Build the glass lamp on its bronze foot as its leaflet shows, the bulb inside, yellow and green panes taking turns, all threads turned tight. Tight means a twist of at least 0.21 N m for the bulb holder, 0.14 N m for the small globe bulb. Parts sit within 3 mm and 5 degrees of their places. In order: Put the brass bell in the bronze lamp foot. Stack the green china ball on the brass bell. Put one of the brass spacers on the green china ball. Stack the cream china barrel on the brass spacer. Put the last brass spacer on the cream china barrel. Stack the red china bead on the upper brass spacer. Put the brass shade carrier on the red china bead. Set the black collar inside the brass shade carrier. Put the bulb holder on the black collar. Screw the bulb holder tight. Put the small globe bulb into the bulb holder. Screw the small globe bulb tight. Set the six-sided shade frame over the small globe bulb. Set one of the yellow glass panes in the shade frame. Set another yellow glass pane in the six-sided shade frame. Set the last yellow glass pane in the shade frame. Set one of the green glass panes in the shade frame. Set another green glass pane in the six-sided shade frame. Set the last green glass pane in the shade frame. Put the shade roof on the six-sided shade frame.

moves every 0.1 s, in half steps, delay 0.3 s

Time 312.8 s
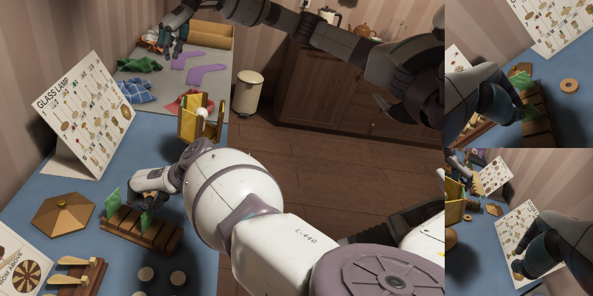C537 R466606511494600494431491429003t521541653i524575655m509554593e593578554 L471657380492600501599508486000t521451654i524430655m508446593e538562274

Lt501487496m500500496
L500490500m500500496
L500472500m500500496
L501454502m500500496
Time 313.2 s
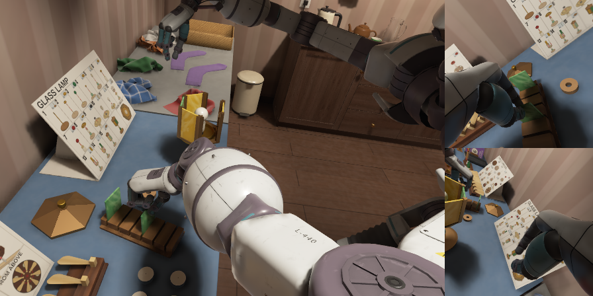C537 R466606511494600494431491429003t521541653i524575655m509554593e593578554 L471657380492600501599508486000t521450652i525431654m509446589e538562274

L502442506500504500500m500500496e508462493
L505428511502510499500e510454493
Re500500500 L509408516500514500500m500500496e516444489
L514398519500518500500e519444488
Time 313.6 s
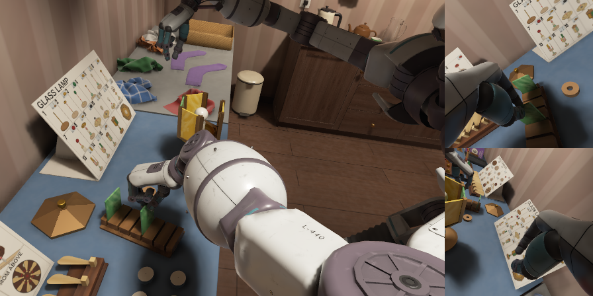C537 R466606511494600494431491429003t521541653i524575655m509554593e593578554 L471651380492600501599508485000t521450653i525431654m509446584e538560273

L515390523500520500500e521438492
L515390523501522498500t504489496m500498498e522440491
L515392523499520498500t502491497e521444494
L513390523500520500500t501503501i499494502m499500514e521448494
